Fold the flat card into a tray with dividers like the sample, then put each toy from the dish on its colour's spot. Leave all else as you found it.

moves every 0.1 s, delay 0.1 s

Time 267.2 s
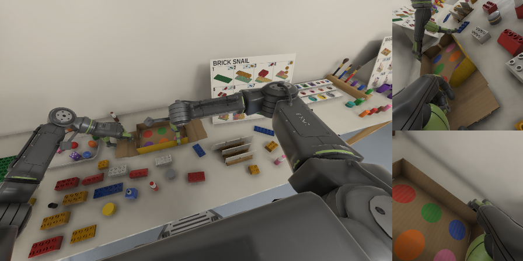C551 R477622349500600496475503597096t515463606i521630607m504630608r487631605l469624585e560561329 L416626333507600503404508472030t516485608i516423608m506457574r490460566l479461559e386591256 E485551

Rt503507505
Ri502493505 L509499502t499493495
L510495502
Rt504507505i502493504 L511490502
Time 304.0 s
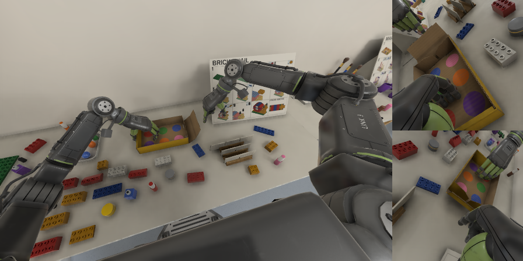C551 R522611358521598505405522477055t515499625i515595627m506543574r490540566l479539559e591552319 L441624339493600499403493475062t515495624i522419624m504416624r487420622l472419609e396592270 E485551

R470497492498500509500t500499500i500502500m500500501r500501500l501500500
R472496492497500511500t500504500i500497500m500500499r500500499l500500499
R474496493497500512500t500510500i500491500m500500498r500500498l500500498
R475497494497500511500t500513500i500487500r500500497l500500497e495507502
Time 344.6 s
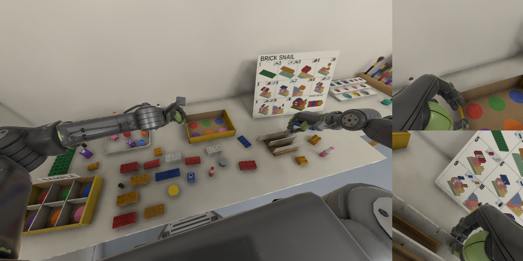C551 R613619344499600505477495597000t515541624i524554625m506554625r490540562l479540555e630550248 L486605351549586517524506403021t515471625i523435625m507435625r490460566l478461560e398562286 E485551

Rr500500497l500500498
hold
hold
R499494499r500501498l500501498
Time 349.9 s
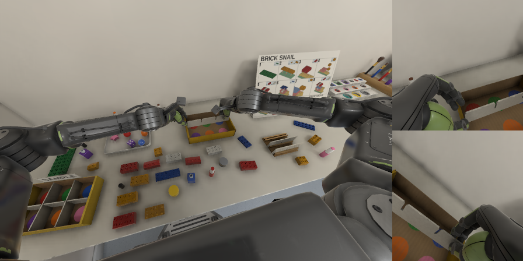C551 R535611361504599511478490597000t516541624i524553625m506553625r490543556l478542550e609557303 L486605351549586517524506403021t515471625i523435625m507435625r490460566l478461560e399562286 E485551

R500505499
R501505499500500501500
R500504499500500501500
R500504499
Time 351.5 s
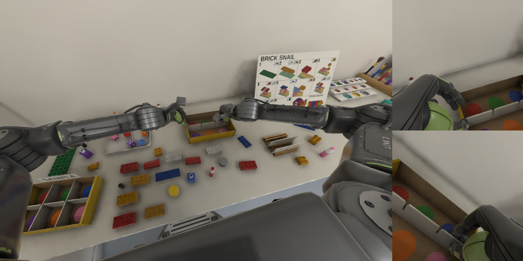C551 R535621361500599511478489597000t515541624i523553625m506553625r490543556l478542550e610561302 L486605351549586517524506403021t515471625i523435625m507435625r490460566l478461560e399562286 E485551

hold
hold
R499499499
hold
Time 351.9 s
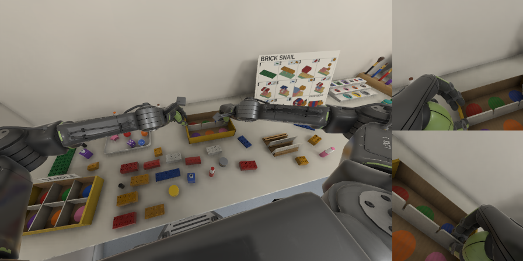C551 R535620361500599511478490597000t515541624i523553625m506553625r490543556l478542550e610561302 L486605351549586517524506403021t515471625i523435625m507435625r490460566l478461560e399562286 E485551

hold
L509505502
L518512505
R500499499 L521519506
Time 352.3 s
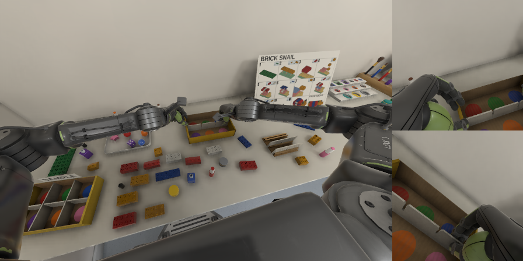C551 R535620361500599511478490597000t515541624i523553625m506553625r490543556l478542550e610561302 L488606351549585517524506403021t515471625i523435625m507435625r490460566l478461560e400563287 E485551

L518524506500499500500
L510523503e513514504
L503518500e505510500
L500509498e502506499
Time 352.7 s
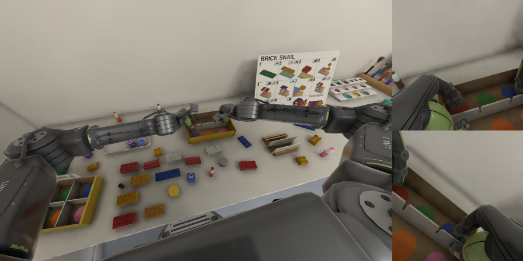C551 R535620361500599511478490597000t515541624i523553625m506553625r490543556l478542550e609561302 L495616354548586517524506403021t515471625i523435625m507435625r490460566l478461560e408569290 E485551

Le501502500
hold
Lt500495500i500504500m500505500
hold
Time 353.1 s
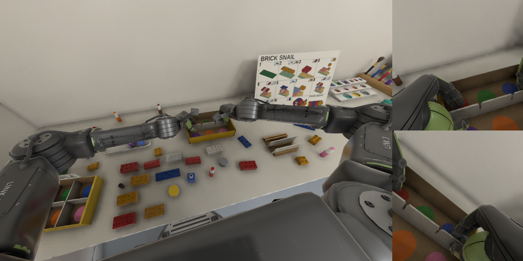C551 R535620361500599511478490597000t515541624i523553625m506553625r490543556l478542550e610561302 L495619354549586517524506403021t515471625i523435625m507435625r490460566l478461560e408571290 E485551

Rt502519493m500491496 Li500504500
Lt500497499i500501500r500500499
Lt500493498i500503499m500503499r500499498l501499498
Lt500495500i500504500m500505500r500499500l501500500
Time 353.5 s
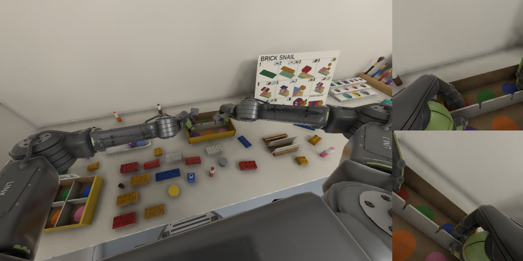C551 R535620361500599511478490597000t515541624i523553625m507553625r490543556l478542550e609561302 L495619354549586517524506403012t515466625i523439625m507440625r490460566l478461560e408571290 E485551

hold
Lt500499501i500503501m500504501r500500501l500500501
Lt500496500i500504500m500505500
Lt500495500i500505500m500500499
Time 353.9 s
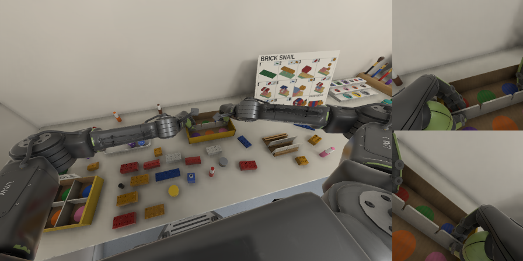C551 R535620361500599511478490597000t515541624i523553625m507553625r490543556l478542550e609561302 L495618354549586517524506403003t515461624i523443625m507445626r490459566l479461560e408571290 E485551

Lt499500500i500506500m500500499
Lt500495498i500502499m499504498l500500499
Lt501490496i499504498m499508498r500500497l500500498
Lt502484494i498505497m499509497l501500497
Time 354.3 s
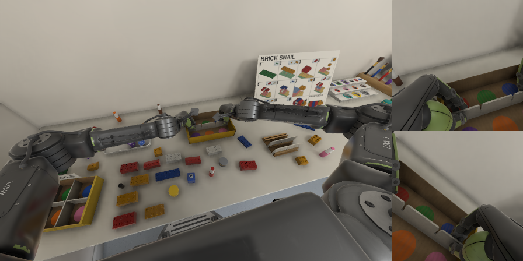C551 R535620361500599511478490597000t515541624i523553625m507553625r490543556l478542550e609561302 L495618354549586518524506403000t515461625i524446626m507445625r490459566l479461560e408571290 E485551

Li498506497r500500497
Lr500500497l501499497
Lr500500497
Lr500500497l500500498
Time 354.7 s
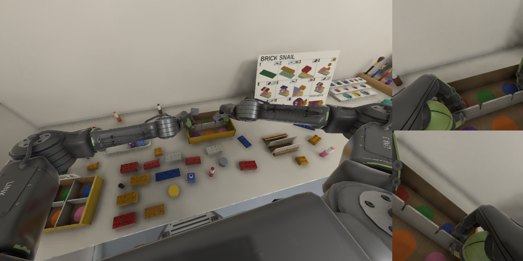C551 R535620361500599511478490597000t515541624i523553625m507553625r490543556l478542550e609561302 L495619354549586517524506403000t515460624i523446625m506447626r490460563l479460557e408571290 E485551

Lr500500497l500500498
hold
Rt502519492i498488495 Lr500499497l500499498
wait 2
Rt501510497i499494498m499495498 Lt501485495r499499498l500499498
Rt500499500i499500500m500499500
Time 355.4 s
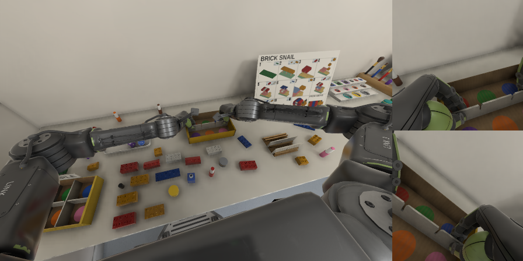C551 R535620361500599511478490597000t515541624i524554625m507553626r490543556l478542550e609561302 L495619354549586517524506403000t515460624i523446625m506447626r490459557l479459552e408571290 E485551

R500498499t500498500i499502500m500502500
Rt500496500i500504500m500504500
R499499499t500497500i500504500
hold
Ri500501500m500502500r500499502l500499501
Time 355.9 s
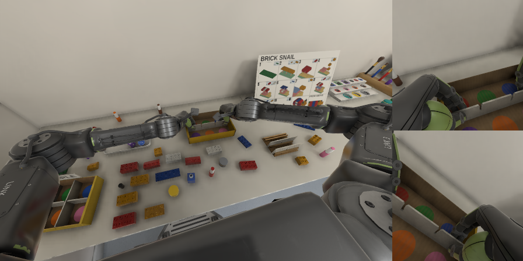C551 R535620361500599511478490597005t515537624i523557626m507557626r490543556l478542550e610560302 L495618354549586517524506403000t515459624i523446625m506446626r490458556l478458551e408571290 E485551

Rt500499500r500497503l500499503
Rt500496500i500502500m499504500r500498506l501498506
Rr500499504l500500504 Lm499509496r500499500
Rr500500503l500499503
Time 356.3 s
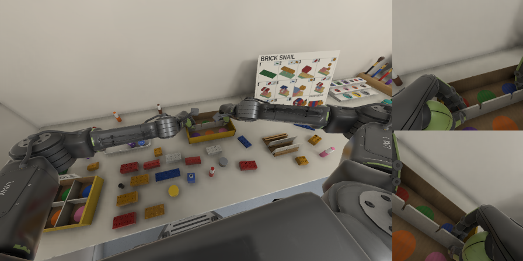C551 R535620361500599511478490597009t515535625i523559626m507559626r490540559l478540553e609561302 L495618354549586517524506403000t515459624i523446625m506446626r490458556l478458551e408571290 E485551

Rr500500502l500500502
Rr500500502
Rr500500502l500500502
R500497499r500500502
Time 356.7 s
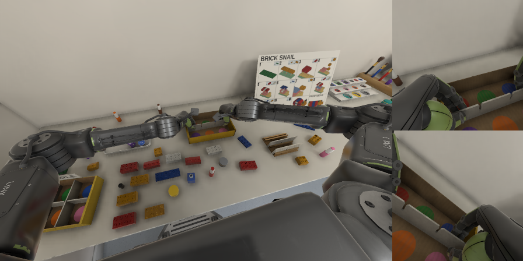C551 R535620361500599511478490597014t515532624i523561626m506562626r490540563l478540557e609561302 L495618354549586517524506403000t515459625i523446625m505447626r490457556l478458551e408571290 E485551

R500493499r500500502l500500502
R499487499r500500502
R499482499l501500501
R501479498
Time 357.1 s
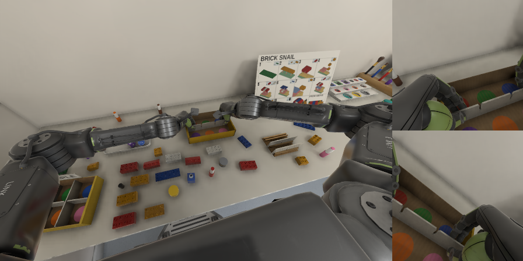C551 R535617361500599511478490597014t515532624i523561626m506562626r490540565l478540559e610560302 L495618354549586517524506403000t515459624i523446625m505447626r490457556l478458551e408571290 E485551

R503479497
R507477496t500498500i501503500m500502500
R511473495
R519473492
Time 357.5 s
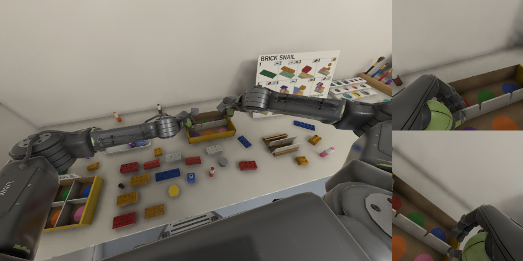C551 R538607360500599511478489597016t515532625i524562626m506563626r490540566l479540559e612557300 L495618354549586517524506403000t515459625i523446625m505447626r490457556l478458551e408571290 E485551

R527479488499499500500t500499500
R533487486
R535494485
R536498485499500500500
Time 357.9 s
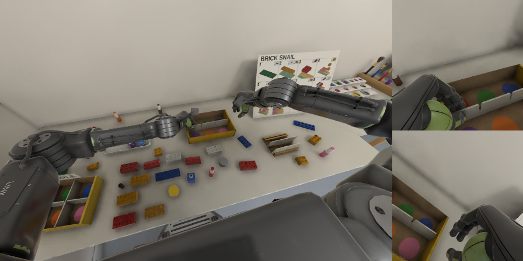C551 R550600355500599510478490597018t515530624i524564626m506564626r490540566l479540559e620553289 L495618354549586517524506403000t515459625i523446625m505447626r490457556l478458551e408571290 E485551

R536499486
R536499485 Lt500486495m500509495
R536500485499500500500
R536499485
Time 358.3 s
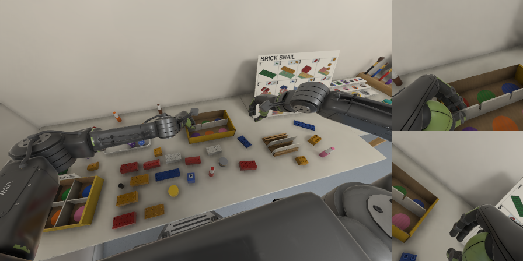C551 R566600348500600509478491597018t515530624i524564626m506564626r490540566l479540559e627550271 L495618354549586517524506403000t515459625i523446625m506447626r490457556l478458551e408571290 E485551

R536499485499500500500e506497462
R536499485
R537499486
R537499485499500500500
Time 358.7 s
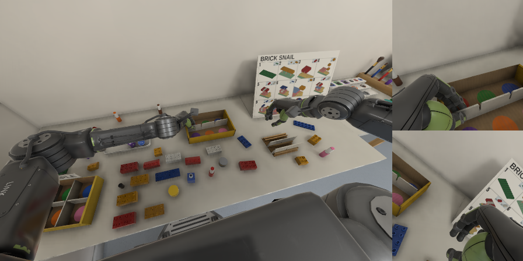C551 R582600342499600508477492597018t515530624i524564626m506564626r490540566l479540559e630548253 L495619354549586517524506403000t515459625i523446625m506447625r490457556l478458551e408571290 E485551

R536499485
R536499486e497498472
R536499486499499500500e497502474
R533502486
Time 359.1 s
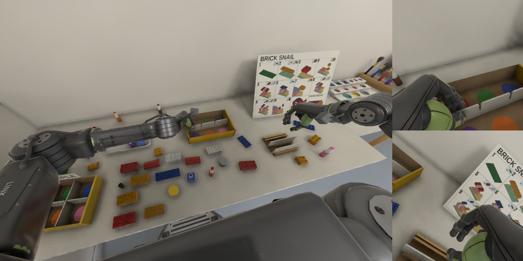C551 R598600335499600507477493597018t515530624i524564626m506564626r490540566l479540559e629546239 L495619354549586517524506403000t515459625i523446625m506447625r490457556l478458551e408571290 E485551

R528506488499500499500
R520510492499500499500
R511513496
R504511498
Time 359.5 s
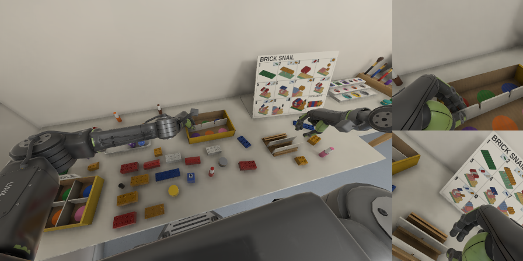C551 R609604331498600505477495597018t515530624i524564626m506564626r490540566l479540559e627547232 L495619354549586518524506403000t515459625i523446625m506447625r490457556l478458551e408571290 E485551

hold
R499500499
hold
hold
R493506503
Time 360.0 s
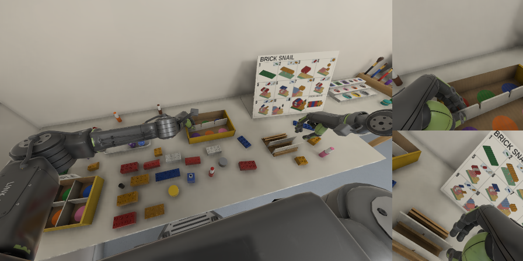C551 R610607330499600505477495597018t515530624i524564626m506564626r490540566l479540559e627547232 L495619354549586517524506403000t515459625i523446625m506447625r490457556l478458551e408571290 E485551

R487515506
R487521506
R491523505
R495521502500500500500
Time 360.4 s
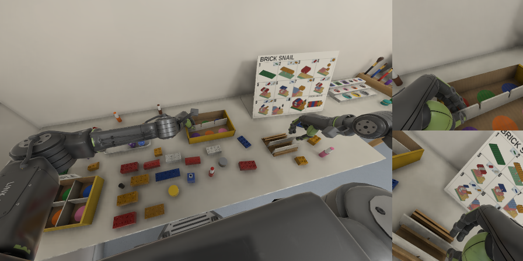C551 R606613332499600505476495597018t515530624i524564626m506564626r490540566l479540559e628547236 L495619354549586518524506403000t515459625i523446625m506447625r490457556l478458551e408571290 E485551

R498515500
R499507499e500505503
hold
hold
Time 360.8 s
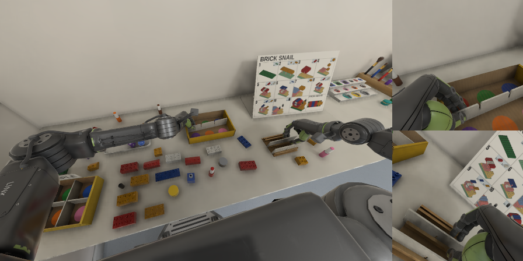C551 R605619333499600505476495597018t515530624i524564626m506564626r490540566l479540559e629547239 L495619354549586518524506403000t515459625i523446625m506447625r490457556l478458551e408571290 E485551

Rt500502500i500498500m500498500 L499499500
Rt500506499i499496499m500496499
Rt500504500i500496500
Rt500507498i499496499m500496498r500500499l500500499
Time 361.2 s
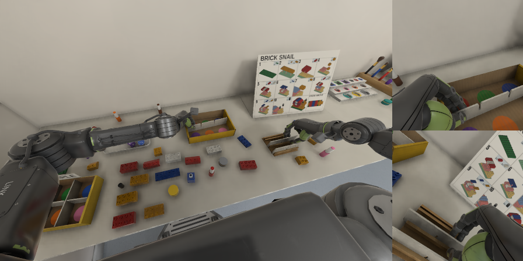C551 R605619333499600505476495597015t515532624i524562626m506562626r490540566l479540559e629547239 L495618354549586517524506403000t515460625i523446625m506447625r490457556l478458551e408571290 E485551

Rt500503500i500496500m500495500r499500500l500499500
Rt500503500i500495500
Rm500497501r500500501
Rt500502501i500495500m500495500
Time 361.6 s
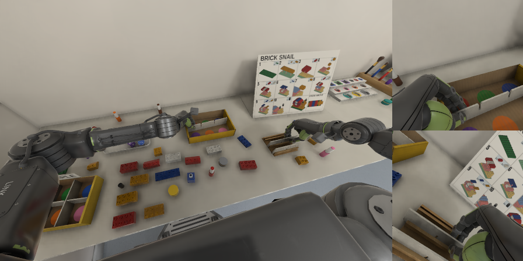C551 R605619333499600505476495597004t515537624i524557625m506557625r490540566l479539559e629547239 L495618354549586517524506403000t515460625i523446625m506447625r490457556l478458551e408571290 E485551

Rt500503501i500495500m500495500
Rt500501500i500497500m500498500
Rt501508497i499497498m499497498r500500499l500501499
Rt502516493i498493496m499494496r500500497l501500498
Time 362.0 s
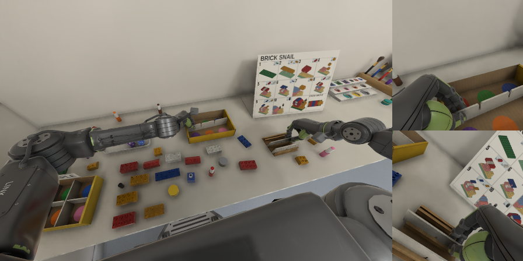C551 R605619333499600505476495597000t515538625i524553626m507553626r490540566l479539559e629547239 L495618354549586517524506403000t515460625i523446625m506447625r490457556l478458551e408571290 E485551

Rt502521490i497491495m499491494l501500497
Rt502519492r500500497l501500497
Rt502519492i497490496r500500497
Rr500500497l501500498
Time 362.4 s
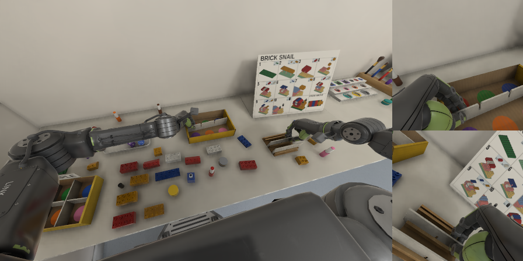C551 R605619333499600505477495597000t515540623i523553625m506553625r490540563l479539557e629547239 L495618354549586517524506403000t515460625i523446625m506447625r490457556l478458551e408571290 E485551

Rr500500497l500500498
hold
Ri499489496r500500497l500500498
hold
Rm500491496r500501498l500501498
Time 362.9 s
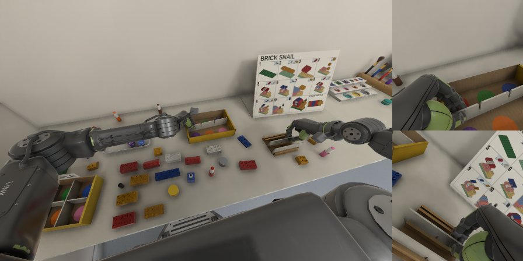C551 R605619333499600505476495597000t515540623i523553625m506553624r491540559l479539554e629547239 L495618354549586517524506403000t515460625i523446625m506447625r490457556l478458551e408571290 E485551

hold
R499495499
R499491499r499501499l500501499
R499487499
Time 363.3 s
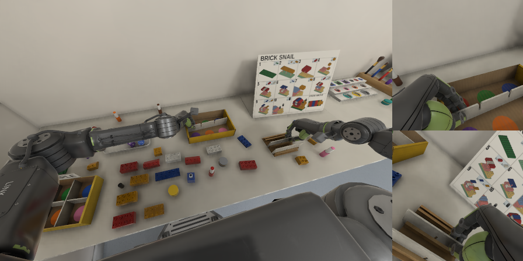C551 R605618333499600505477495597000t516540624i525552625m508553625r491541558l479540552e629547239 L495618354549586517524506403000t515460625i523446625m506447625r490457556l478458551e408571290 E485551

R499483500
R498481500r500502499l500501499
R497480500
R495476501
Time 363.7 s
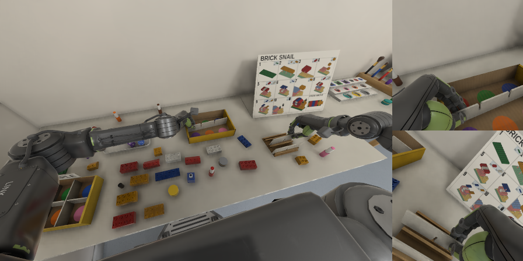C551 R605612333499600505477495597000t516540624i525552625m508553625r490542557l478541551e628546237 L495618354549586517524506403000t515460625i523446625m506447625r490457556l478458551e408571290 E485551

R492472502
R487470505
R480472507500498500500
R473481510500491500500
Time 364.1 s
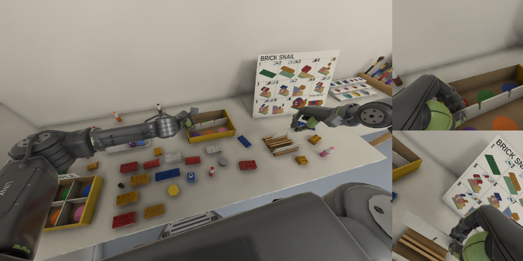C551 R602600335499600505477495597000t516540624i525552625m508553625r490543556l478542550e628546237 L495618354549586518524506403000t515460625i523446625m506447625r490457556l478458551e408571290 E485551

R468491512500485500500
R466496513500482500500
R466498513500481500500
R466499513500481500500
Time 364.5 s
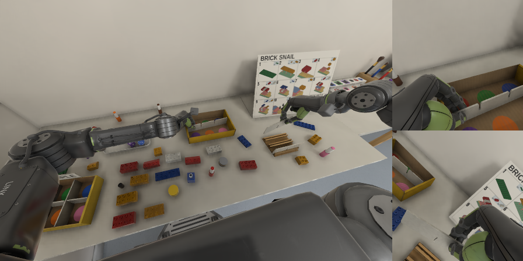C551 R589595340498600504458495591000t516540624i525552625m508553625r490543556l478542550e629547248 L495618354549586518524506403000t515460625i523446625m506447625r490457556l478458551e408571290 E485551

R466499513500481500500
R465498513501481500500
R465498513501481500500
R466499512500481500500
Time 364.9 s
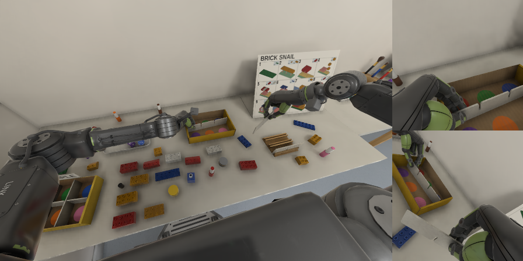C551 R574596346497600503433495575000t516540624i525552625m508553625r490543556l478542550e629549263 L495618354549586517524506403000t515460625i523446625m506447625r490457556l478458551e408571290 E485551

R466499512500482500500
R466499512501482500500 Lt499485494i499506498
R466498513501481500500e486502537
R466498512500481500500e483501538
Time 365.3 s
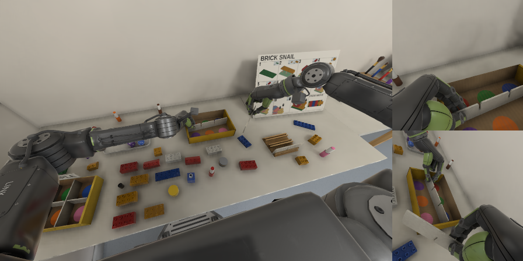C551 R557596353496600502413495549000t516540624i525552625m508553625r490543556l478542550e622551283 L495618354549586517524506403000t515459624i523445625m506447625r490457556l478458551e408570290 E485551

R465498512500481500500e479501538
R466499512500481500500
R466498513501482500500
R466499512501482500500
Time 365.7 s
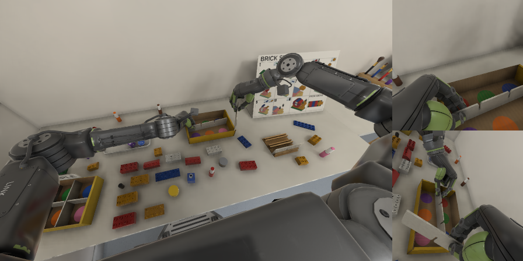C551 R545596358495600501403495525000t516540624i525552625m508553625r490543556l478542550e615552296 L495619354549586517524506403000t515459624i523445625m506447625r490457556l478458551e408571290 E485551

R466500512500481500500
R468504511500481500500
R471509510501482500500
R480514506501486500500
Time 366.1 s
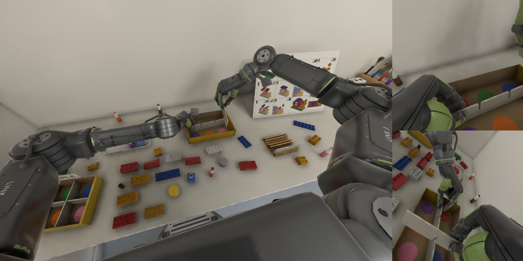C551 R530597364495600499400495497000t516540624i525552625m508553625r490543556l478542550e601554311 L495619354549586517524506403000t515459624i523445625m506447625r490457556l478458551e408571290 E485551

R489518503500490500500t503519492e483506511
R496517501500495500500
R499513499
R500507499
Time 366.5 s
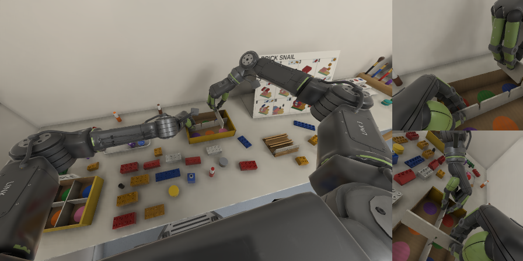C552 R525604367495600498402495480000t516540624i525552625m508553625r490543556l478542550e594557316 L495619354549586517524506403000t515459624i523445625m506447625r490457556l478458551e408571290 E485551

hold
hold
hold
L499499499501502500500
L499499498502504500500
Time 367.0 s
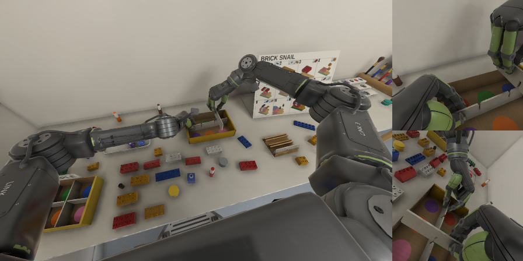C552 R525606367495600499402495481000t516540624i525552625m508553625r490543556l478542550e593558316 L495619354549586517524506403000t515459624i523445625m506447625r490457556l478458551e408571290 E485551

L499499498502505500500
L499499498502504500500
L499499499501503500500
hold
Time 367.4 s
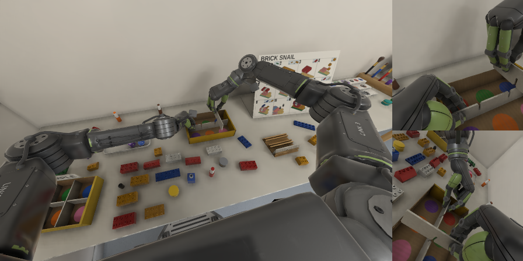C552 R525606367495600499402495481000t516540624i525552625m508553625r490543556l478542550e594558316 L495619353549585517518509402000t515459624i523445625m506447625r490457556l478458551e407571289 E485551

hold
hold
L500499499501500500500
L500499499501501500500
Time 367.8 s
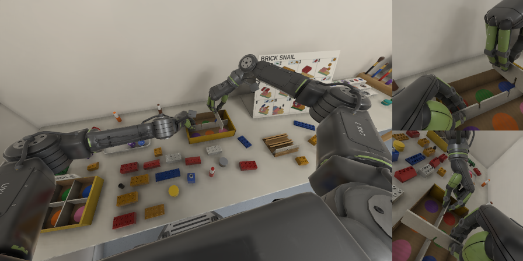C552 R525606367495600499402495481000t516540624i525552625m508553625r490543556l478542550e594558316 L495619353550585516517509402000t515459624i523445625m506447625r490457556l478458551e406571289 E485551

hold
L499499499501501500500
hold
hold
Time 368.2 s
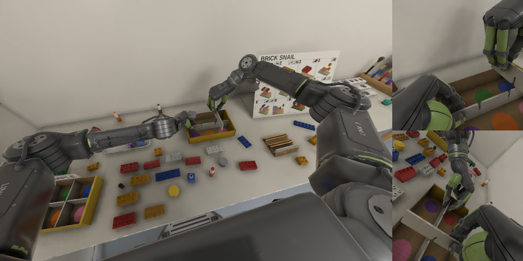C552 R525606367495600499402495481000t516540624i525552625m508553625r490543556l478542550e594558316 L495619353550585517515510402000t515459624i523445625m506447625r490457556l478458551e406571289 E485551

R498501497500501501500
R496504496500502502500
hold
R499499498500500501500
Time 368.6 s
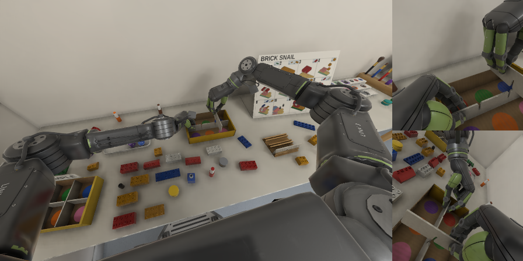C551 R524608366493600499402493482000t516540624i525552625m508553625r490543556l478542550e594559316 L495619353550585517515510402000t515459624i523445625m506447625r490457556l478458551e406571288 E485551

R499498499
hold
R499499499
R499501499
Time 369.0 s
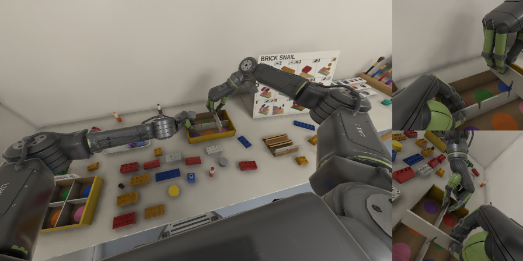C552 R524608366492600499402492482000t516540624i525552625m508553625r490543556l478542550e594559316 L495619353550585517515510402000t515459624i523445625m506447625r490457556l478458551e406571288 E485551

R499504499
R500505498
R500505498
R500504499
